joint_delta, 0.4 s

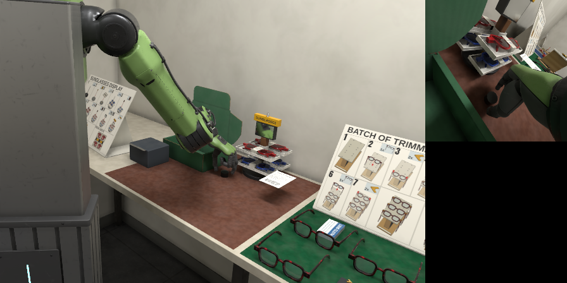R joints 6 36 81 -101 107, 375 -518 29, -1 -1 -100, -43 -90 1, 31, tips 15 15 125, 15 79 126, 6 44 74, -10 40 66. Torso joints 783. Base. Camera -820 -274 578, 93 -15 -34, -13 -99 7

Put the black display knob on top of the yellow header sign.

R506494469531501501t500500500i500500500m500500500r500500499 B500500500
